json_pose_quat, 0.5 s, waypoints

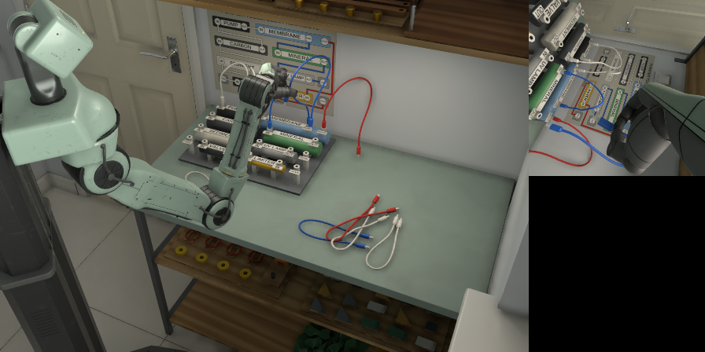R 653 324 341, 86 20 -47, -23 97 0, 0, tips 23 47 128, 25 63 130, 8 54 76, -13 51 67. Base. Camera 150 -1047 1249, 22 73 -65, 95 -32 -4
{"arm": {"position": [0.653, 0.324, 0.341], "rotation": [0.512, -0.099, 0.851, 0.060], "gripper": 0.000, "thumb": [0.023, 0.047, 0.128], "index": [0.025, 0.063, 0.130], "middle": [0.008, 0.054, 0.076], "ring": [-0.013, 0.051, 0.067]}, "base": [0.000, 0.000, 0.000]}

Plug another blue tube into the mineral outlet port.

{"arm": {"position": [0.654, 0.324, 0.343], "thumb": [0.026, 0.070, 0.114], "index": [0.030, 0.042, 0.115], "middle": [0.008, 0.053, 0.076]}}
